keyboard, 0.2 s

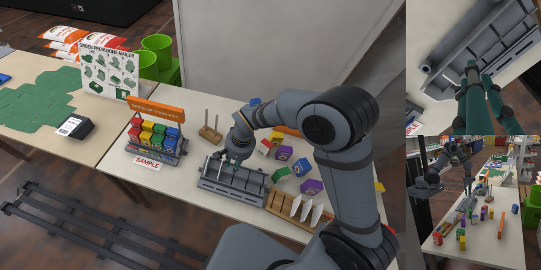R 126 691 344, 0 100 1, 94 1 -34, 28. Base. Camera 817, 0 81 59, 100 0 0

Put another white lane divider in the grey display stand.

> d43 f2 s23 e1
